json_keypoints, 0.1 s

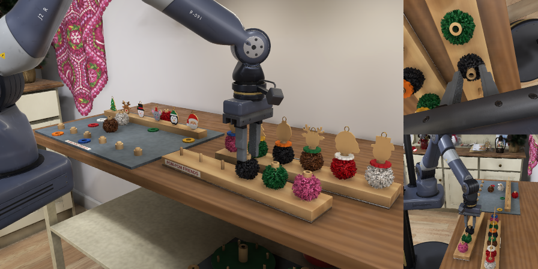R 314 -450 83, -1 1 -100, -94 34 1, 30. Base. Camera -386 -686 348, 86 42 -29, 43 -90 -3
{"arm": {"points": [314.7, -450.9, 202.9, 337.3, -458.6, 82.7, 289.8, -441.6, 83.2]}, "base": [0.0, 0.0, 0.000]}

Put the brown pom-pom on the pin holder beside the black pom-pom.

{"arm": {"points": [315.3, -449.7, 217.7, 337.9, -457.4, 97.5, 290.4, -440.4, 98.0]}, "base": [-0.2, -0.1, 0.000]}
